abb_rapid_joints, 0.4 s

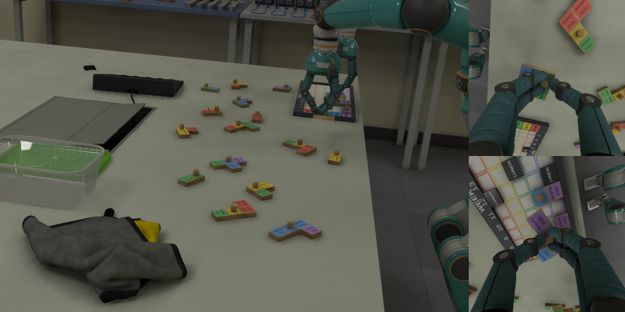R joints 118 59 -76 107 97 -89 -87, 490 -105 85, 0 0 -100, -95 31 0, 2, tips 0 -10 145, 12 10 147, -12 8 147. L joints 132 63 -98 95 -74 78 70, 551 160 89, 0 1 -100, 97 23 0, 2, tips 0 10 146, 12 -8 147, -12 -10 147. Torso joints 332. Base. Camera 615 1740 539, 9 -93 -36, -99 -12 7
T_ROB_R: MoveAbsJ [118.0,59.5,-75.6,107.4,97.0,-88.7,-87.4], vmax, fine, tool0;
T_ROB_R: g_MoveTo 1.7;
T_ROB_R: Set_thumb [0.0,-9.7,145.5];
T_ROB_R: Set_index [11.5,9.8,146.7];
T_ROB_R: Set_middle [-11.5,8.4,146.8];
T_ROB_L: MoveAbsJ [131.9,63.2,-97.9,95.5,-73.5,78.1,70.1], vmax, fine, tool0;
T_ROB_L: g_MoveTo 1.8;
T_ROB_L: Set_thumb [0.0,10.2,145.5];
T_ROB_L: Set_index [11.5,-7.8,146.5];
T_ROB_L: Set_middle [-11.5,-9.7,146.7];
Set_torso [332.3];
Set_base [0.0,0.0,0.0];

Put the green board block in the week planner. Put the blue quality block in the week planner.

T_ROB_R: MoveAbsJ [113.4,79.0,-74.8,117.4,98.6,-86.9,-87.9], vmax, fine, tool0;
T_ROB_R: g_MoveTo 0.0;
T_ROB_R: Set_thumb [0.0,-7.8,144.8];
T_ROB_R: Set_index [11.5,8.2,146.1];
T_ROB_R: Set_middle [-11.5,7.2,146.3];
T_ROB_L: MoveAbsJ [135.0,47.0,-96.4,89.6,-71.0,78.0,81.0], vmax, fine, tool0;
T_ROB_L: g_MoveTo 0.0;
T_ROB_L: Set_thumb [0.0,7.5,144.7];
T_ROB_L: Set_index [11.5,-5.7,145.8];
T_ROB_L: Set_middle [-11.5,-7.9,146.0];
